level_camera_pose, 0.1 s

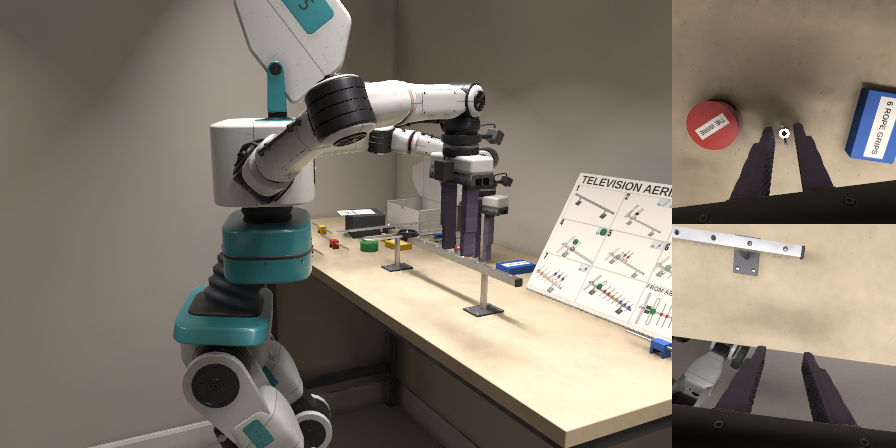R 218 271 1067, 0 100 0, 41 0 -91, 46. L 391 430 1595, 0 100 0, 63 0 -78, 24. Base. Camera 452, 0 21 98, 100 1 0
R554568517500600500541500409046 L598608649500600500563500422024 B500500500

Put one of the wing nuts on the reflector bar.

L598608649500600500563500422000
